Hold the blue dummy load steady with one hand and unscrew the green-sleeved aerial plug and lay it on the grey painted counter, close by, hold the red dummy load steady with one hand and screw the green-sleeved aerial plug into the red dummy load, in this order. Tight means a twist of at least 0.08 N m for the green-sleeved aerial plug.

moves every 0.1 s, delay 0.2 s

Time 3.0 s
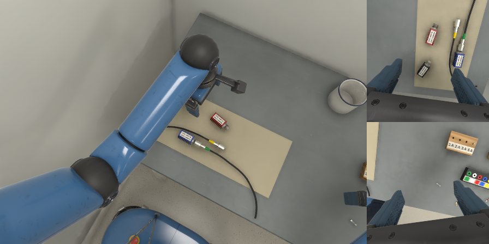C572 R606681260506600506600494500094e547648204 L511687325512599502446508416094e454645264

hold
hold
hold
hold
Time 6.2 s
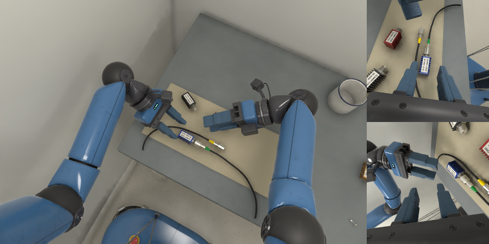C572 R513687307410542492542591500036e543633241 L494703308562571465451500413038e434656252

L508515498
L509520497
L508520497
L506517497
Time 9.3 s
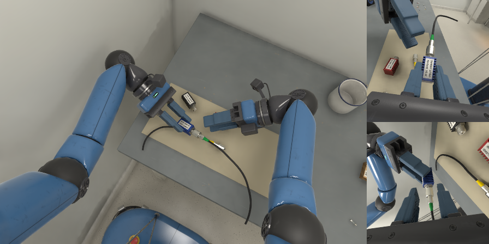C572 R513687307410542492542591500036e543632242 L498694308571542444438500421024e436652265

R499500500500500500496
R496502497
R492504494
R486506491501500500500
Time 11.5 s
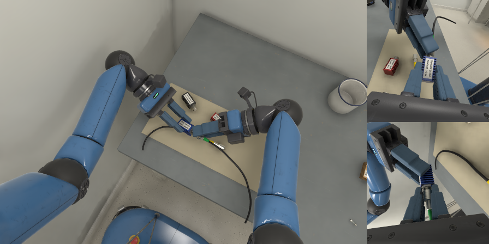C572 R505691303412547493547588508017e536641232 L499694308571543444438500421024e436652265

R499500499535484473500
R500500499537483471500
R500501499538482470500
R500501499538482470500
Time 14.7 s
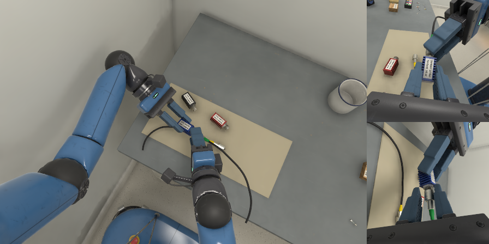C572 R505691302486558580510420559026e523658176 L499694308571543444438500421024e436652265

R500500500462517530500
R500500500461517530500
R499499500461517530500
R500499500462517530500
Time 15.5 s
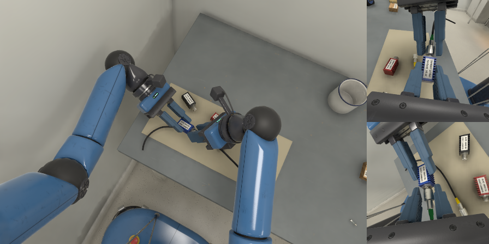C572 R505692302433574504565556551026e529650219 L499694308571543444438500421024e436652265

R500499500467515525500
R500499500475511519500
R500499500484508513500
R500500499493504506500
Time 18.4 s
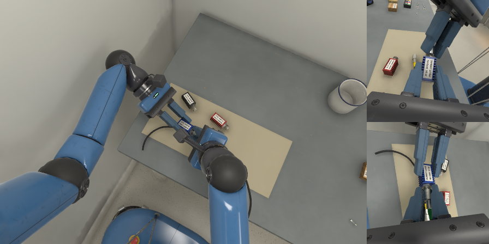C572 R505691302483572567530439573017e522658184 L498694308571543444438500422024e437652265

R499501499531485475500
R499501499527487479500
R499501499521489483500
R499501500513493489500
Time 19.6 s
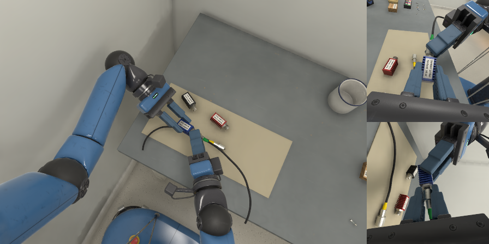C572 R505691302484527595474406522017e524658169 L498694307571542444438500422024e436652265

hold
hold
L500499500
R500500500498501501500
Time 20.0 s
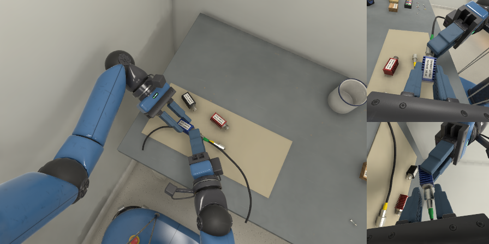C572 R505691302484527595474406522026e524658169 L498694308571542444438500421024e436652265

R500500500496502503500
R499500501490504508500
R499500501482508514500
R500499500476511519500
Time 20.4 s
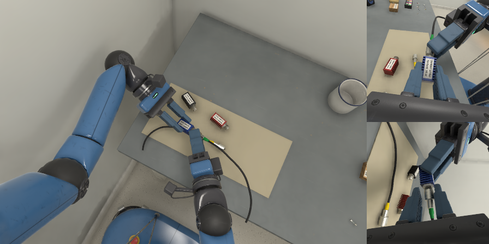C572 R505691302485533593481407530026e524658169 L498694308571542444438500421024e436652265

R501500500471514523500
R500500500467516526500
R500500500463517529500
R500500500462517530500
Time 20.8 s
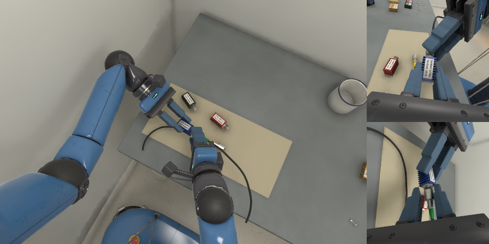C572 R505691302485565575520428566026e523659179 L498694308571542444438500421024e436652265

R500500500462517530500
R500499500461517530500
R500499500461517531500
R500499500462517531500
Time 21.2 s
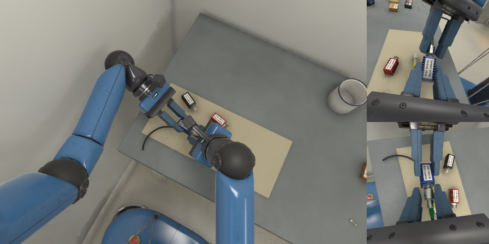C572 R505691302465586536560491580026e523656202 L498694308571542444438500421024e436652265

R500499500462517531500
R500499500462517530500
R501499500463516529500
R501499500466515527500
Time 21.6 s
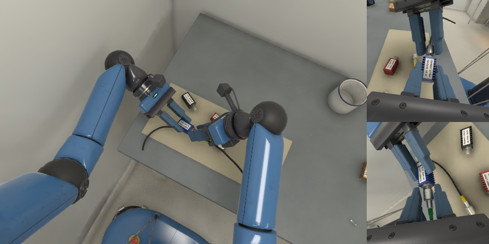C572 R505691302427568499562567540026e531648222 L498694308571542444438500421024e436652265

R500500500474512521500
R500500500482509513500
R500500499491505506500
R500500499497501502500
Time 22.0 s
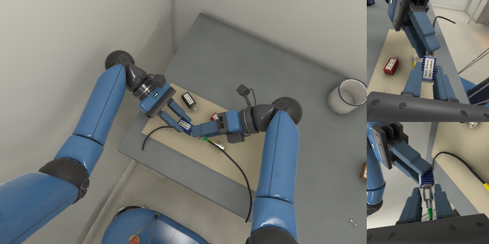C572 R505691303411545492545589504026e537640234 L499694308571542444438500421024e436652265

hold
hold
R499500500500500500474
hold
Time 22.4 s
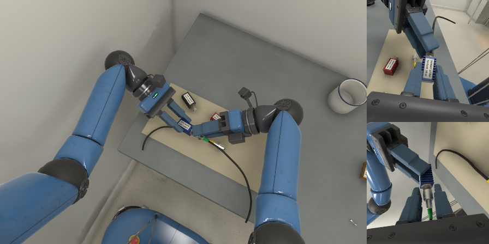C572 R505691302410543492543590501026e538639234 L498694308571542444438500421024e436652265

R500500499
hold
hold
hold
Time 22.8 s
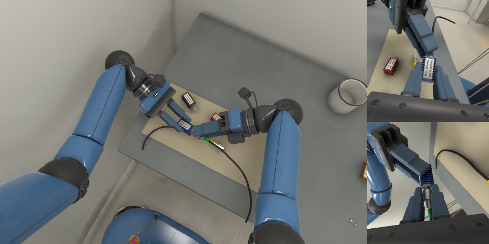C572 R505691302410543492543590501017e538639234 L498694308571542444438500421024e436652265

R500500500501500499500
R500500500505498496500
R500500500510495492500
R500500499519491485500
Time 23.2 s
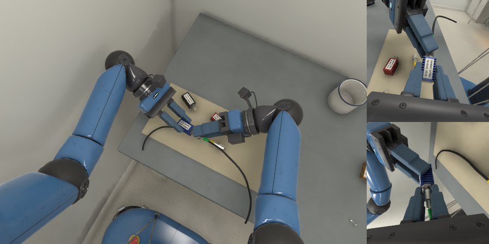C572 R505691302411545492545589505017e537640233 L499694308571543444438500421024e436652265

R499500499529487478500
R499500499534485473500
R499500499537483471500
R500501499538482471500
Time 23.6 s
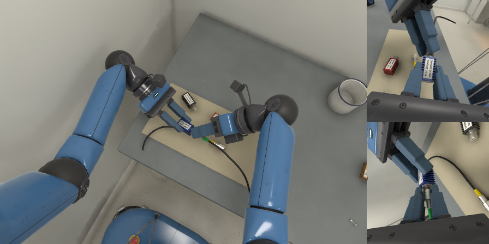C572 R505691302435576505566554552017e531648223 L498694308571542444438500422024e436652265

R500501499538482471500
R500501499537483470500
R500501499537483470500
R500501500538482470500
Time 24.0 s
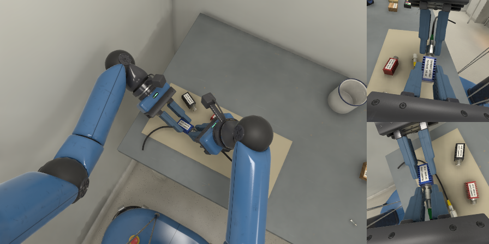C572 R505691302467586540557484580017e523656203 L498694308571543443438500422024e437652265

R500501500538482470500
R500501499537482470500
R500501499536483471500
R499501499532485474500
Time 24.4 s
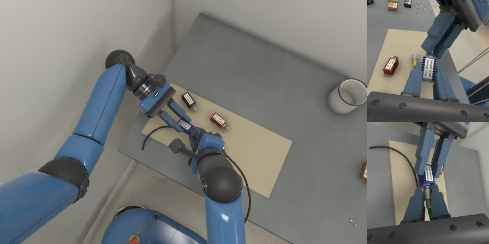C572 R505691302486561578515423562017e523659179 L498694308571543444438500422024e437652265

R499501500527486477500
R499501500522488481500
R500501499515493487500
R500501499508497493500
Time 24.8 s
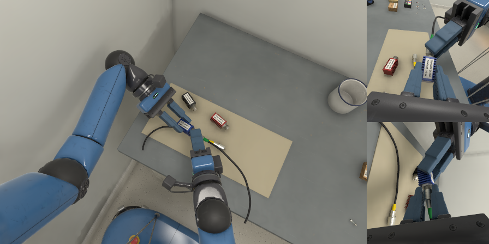C572 R505691302485533593481407530017e524658169 L498694307571543444438500422024e436652265

R500501500503498497500
hold
hold
hold
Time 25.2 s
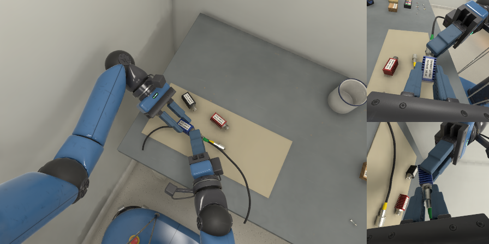C572 R505691302483527595474406522017e524658169 L498694308571542444438500422024e436652265

R500501499499500500510
R500501499500500500509
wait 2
R500501499499500500500
R500499500
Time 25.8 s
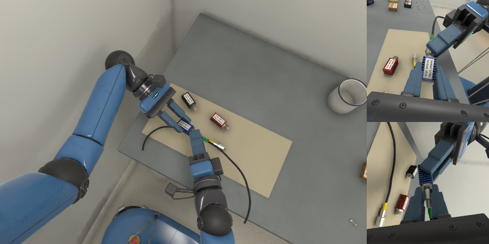C572 R505691302483527595474406522026e524658169 L498694308571543444438500421024e436652265

R500499500499500501500
R499499500497502503500
R499499501492504506500
R500499501484507513500
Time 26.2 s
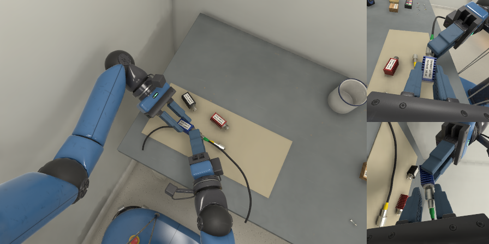C572 R505691302484529594476406525026e524658169 L498694308571542444438500421024e436652265

R501500500477510518500
R501500500472513522500
R500499500467516526500
R499500500463517528500
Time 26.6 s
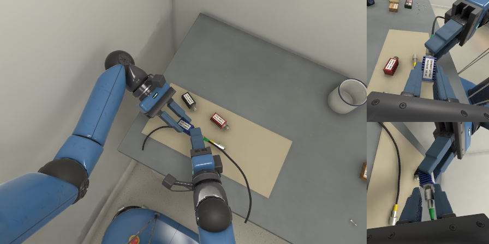C572 R505691302486554583505416555026e523658174 L498694308571542444438500421024e436652265

R500500501462517529500
R500500500462517530500
R499500500461517531500
R500499500461517531500
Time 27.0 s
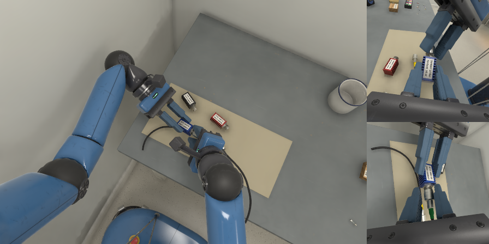C572 R505691302473583549550469581026e522657195 L498694308571542444438500421024e436652265

R500499500462517530500
R500499500462517530500
R500499500462517530500
R501499500463517529500
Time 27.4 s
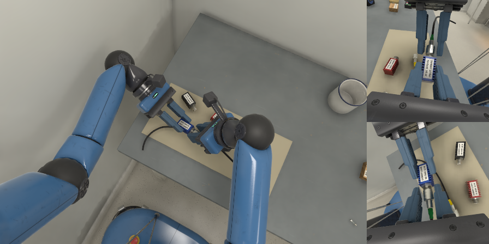C572 R505691302446583514568533566026e528651217 L498694308571542444438500421024e436652265

R501499500465516528500
R501499500472513523500
R500500499481509515500
R499500499489505508500
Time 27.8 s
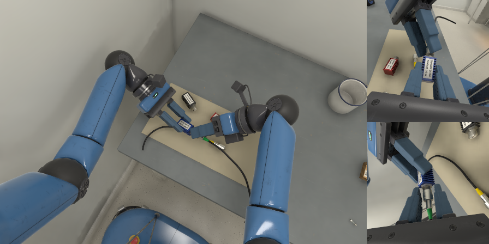C572 R505691303416553493552584517026e536642232 L498694308571542444438500421024e436652265

hold
hold
hold
R500500500500500500474
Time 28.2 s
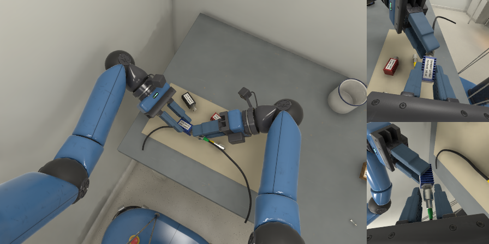C572 R505691302410543492543590502026e538640234 L498694308571542444438500421024e436652265

hold
hold
R500500499
R500500499
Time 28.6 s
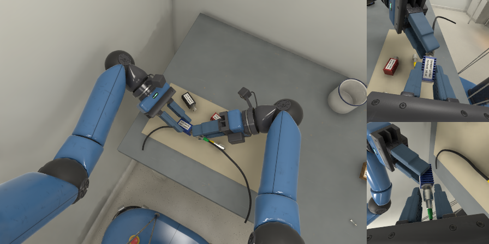C572 R505691303410543492543590501026e538639234 L498694308571542444438500421024e436652265

hold
R500500500502500499500
R500500500506497495500 L500499500
R500500499513494489500
